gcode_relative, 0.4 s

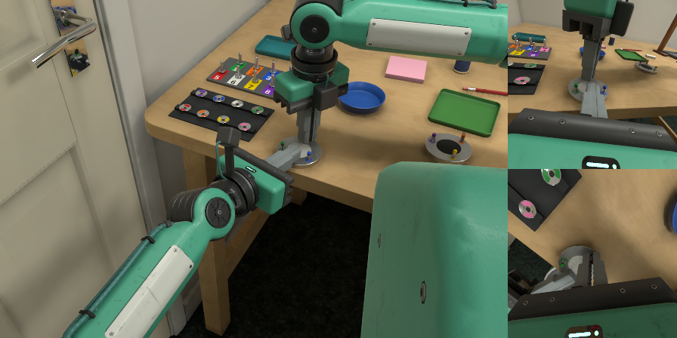R 410 -537 824, 0 1 -100, -46 -89 0, 5. L 409 -480 820, -15 -98 -14, -99 15 0, 0. Camera 146 62 1339, 39 -63 -68, -85 -52 0

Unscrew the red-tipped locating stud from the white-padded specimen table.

T1 G91 G1 X0.1 Y0.1 Z0.0 A0.1 B-0.1 C-17.0 S19.6
T2 G91 G1 X0.1 Y0.1 Z0.0 A0.0 B0.0 C0.0 S0.3
